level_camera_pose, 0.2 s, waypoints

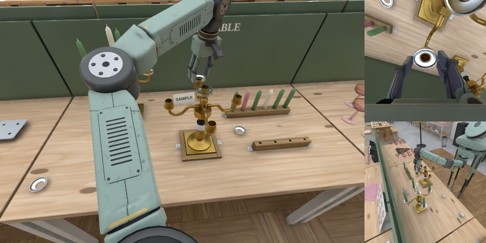R 69 326 601, -9 98 16, -88 0 -47, 56. Base. Camera 1353, 0 70 71, 100 0 0
R517582400491598516412500453056 B500500500

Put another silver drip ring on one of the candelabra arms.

R517582401491598515412499453052
